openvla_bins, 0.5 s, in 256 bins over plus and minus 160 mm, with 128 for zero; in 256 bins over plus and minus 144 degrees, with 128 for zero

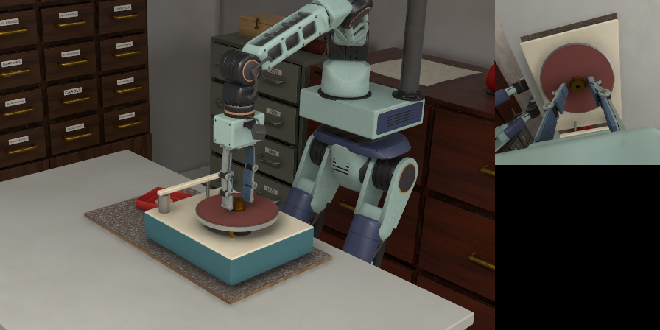R -21 65 1731, -2 94 34, -71 23 -67, 50. Base. Camera 828, 2 -93 -36

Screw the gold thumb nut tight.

129 128 128 128 113 122 92 128 128 128
